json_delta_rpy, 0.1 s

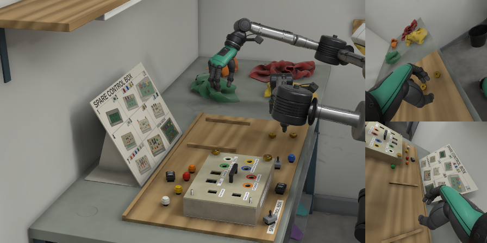R 662 -198 184, 0 -1 -100, 54 84 0, 37, tips 15 21 124, 23 72 125, 6 73 125, -10 40 66, -21 39 60. L 432 -152 76, -1 1 -100, -14 99 1, 36, tips 15 -22 124, 24 -72 125, 6 -72 125, -10 -40 66, -21 -39 60. Base. Camera 162 1782 898, 29 -88 -38, -95 -31 -2

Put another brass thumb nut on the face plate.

{"left": {"position": {"x": -7.9, "y": -12.9, "z": -5.6}, "rotation": {"roll": -0.1, "pitch": 0.0, "yaw": 0.3}}}
